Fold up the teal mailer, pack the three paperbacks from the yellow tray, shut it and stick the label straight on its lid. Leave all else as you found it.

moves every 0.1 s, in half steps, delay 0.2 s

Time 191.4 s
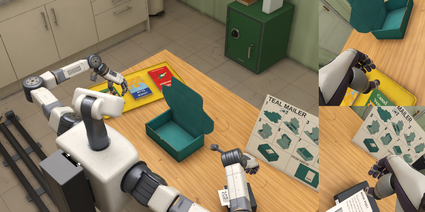C543 R567843506500600500570500571030t516524625i521569625m504569625r488570621l473572609e547805405 L427843642500600500400500507030t515476625i521431626m505431625r488430621l472428609e343789594

R500458500e499460502 L500456500e500458500
R498446499e501452503 L498446499e498452499
R498444499e501452503 L499446497e500454500
R500454500e502456501 L500452500e500456500
R500462500e500462500 L500462500e500462500
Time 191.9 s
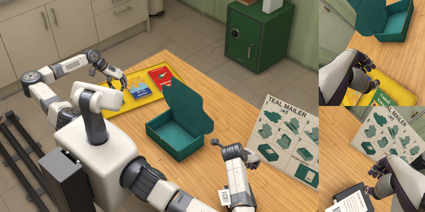C543 R567834506500600500570500571030t516524625i521569625m504569625r488570621l473572609e547798405 L427834642500600500400500507030t515476625i521431626m505431625r488430621l472428609e343782594

R500464500e500464500 L502464501e500464500
R500464500e500464500 L500466500e500464500
R500472500e500466500 L500472500e502464501
Re498474499 Le502474501
hold
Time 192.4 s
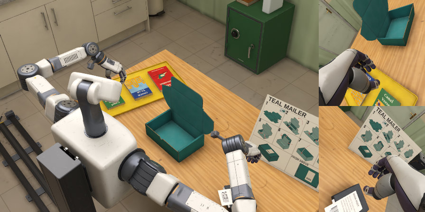C543 R567823506500600500570500571030t516524625i521569625m504569625r488570621l473572609e547786405 L427823642500600500400500507030t515476625i521431626m505431625r488430621l472428609e343770594

hold
hold
hold
R500498500 L500498500
B500503498
B501510493
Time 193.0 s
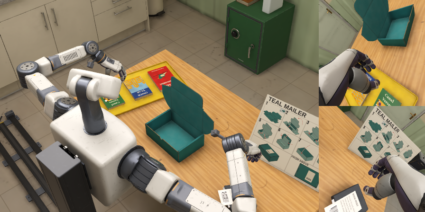C543 R567823506500600500570500571030t516524625i521569625m504569625r488570621l473572609e547785405 L427823642500600500400500507030t515476625i521431626m505431625r488430621l472428609e343768594

B502520486
B503531479
B504541472
B504549467
B503555463
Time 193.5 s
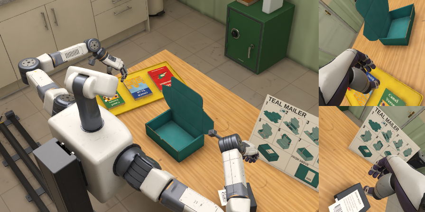C543 R563823505500600501573500568030t516524625i521569625m504569625r488570621l473572609e539785406 L429822648500600500401500511030t515476625i521431626m505431625r488430621l472428609e343768603

B501560460
B500564457
B498567455
B495567454
B494565455
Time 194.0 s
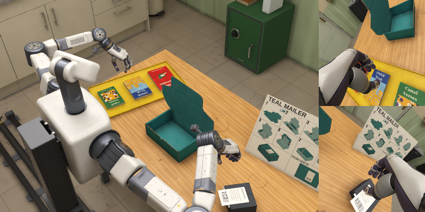C543 R544823509500600501583500556030t516524625i521569625m504569625r488570621l473572609e500784416 L434823671500600500404500527030t515476625i521431626m505431625r488430621l472428609e342768644

B492561458
B490556462
B490550466
B490541471
B491533476
